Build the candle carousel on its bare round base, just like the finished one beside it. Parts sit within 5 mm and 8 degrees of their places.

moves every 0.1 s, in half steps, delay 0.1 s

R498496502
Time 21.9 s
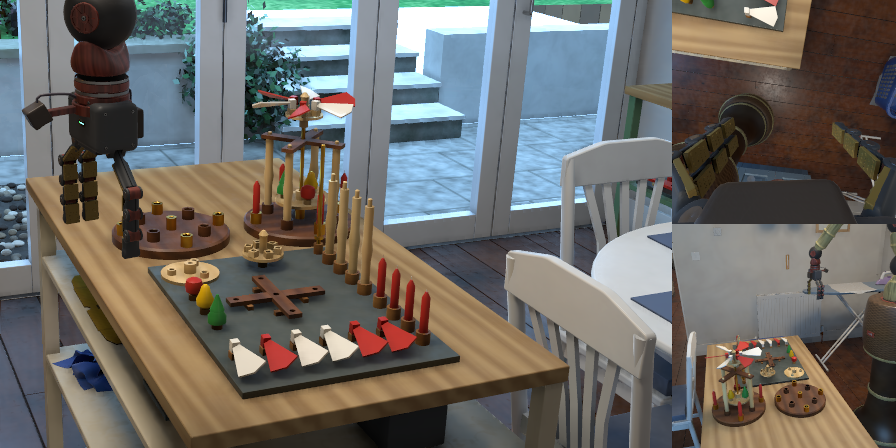C520 R433621565500600500559500419132e364474582

B502500500
B509498500
B517497500
B526495500
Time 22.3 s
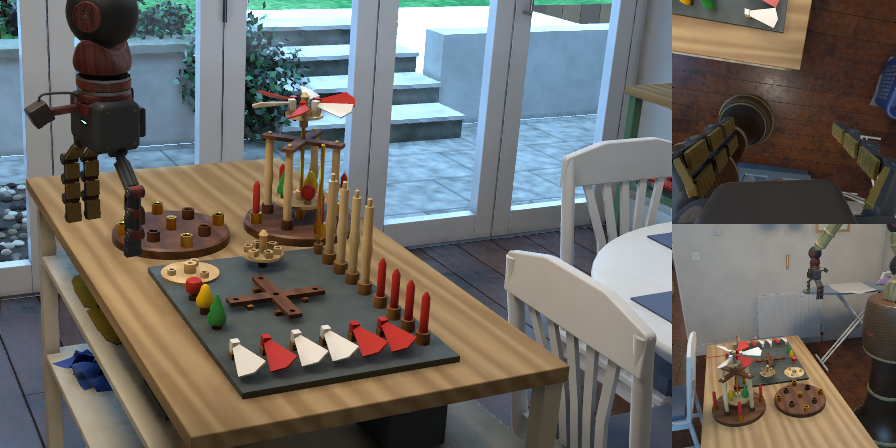C520 R435620566500600500559500419132e365474583

R502500502 B532494500
B538493500
B540493500
B540492499
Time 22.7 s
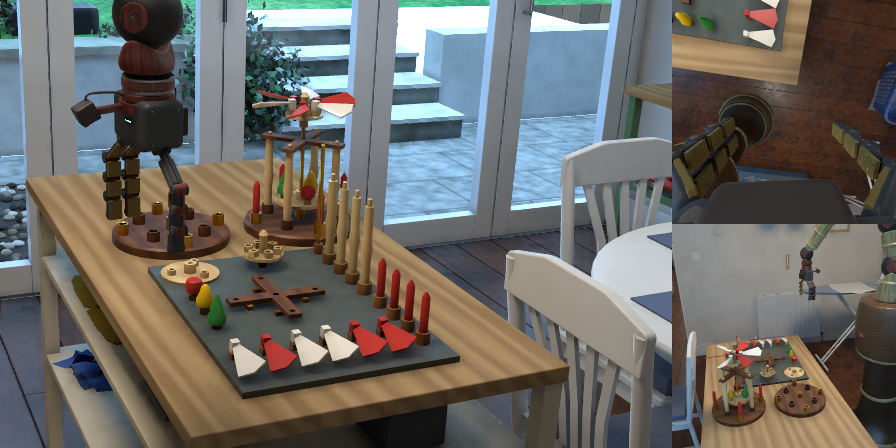C520 R448621572500600500559500419132e377475588

B538493499
B534494500
B528495500
B521496500
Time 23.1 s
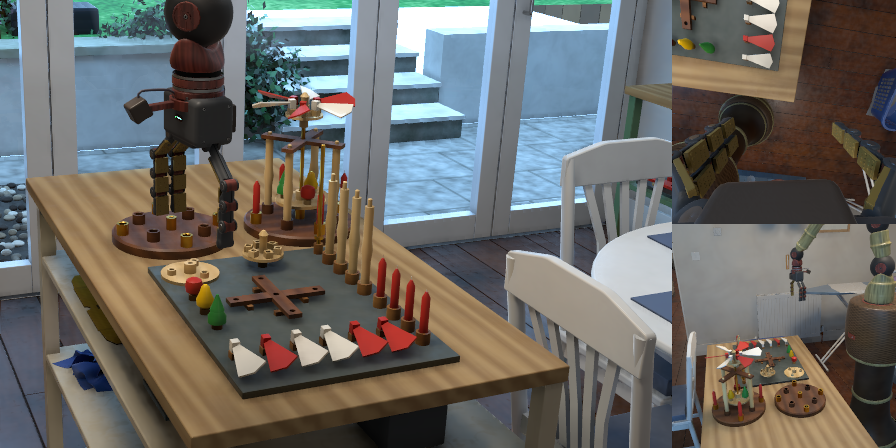C520 R461621578500600500559500419132e391474595

B512498500
hold
hold
hold
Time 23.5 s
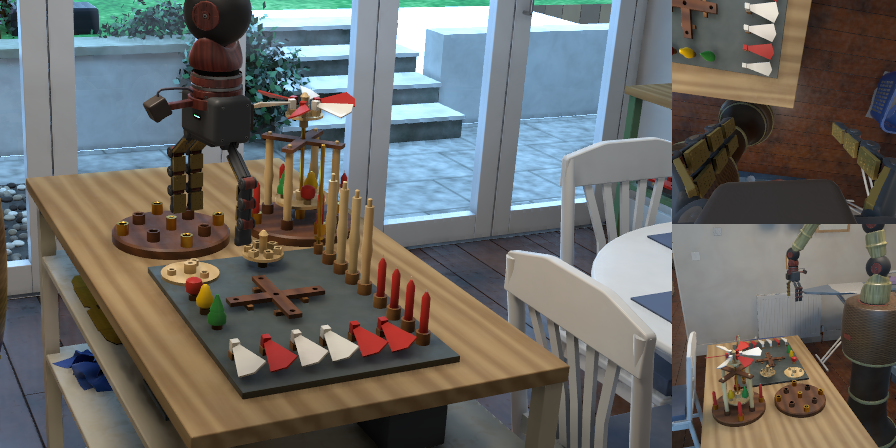C520 R465621580500600500559500419132e395474597

hold
hold
hold
hold
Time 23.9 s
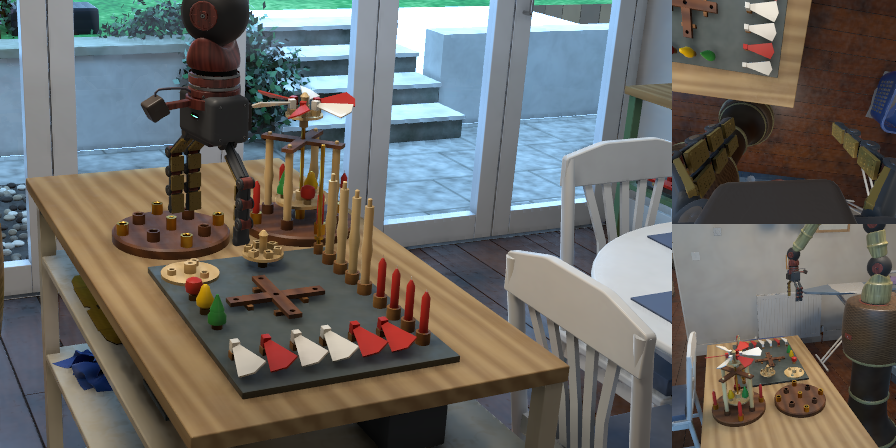C520 R465621580500600500559500419132e396474597

hold
hold
R501478516502496500500
R506462538504492501500
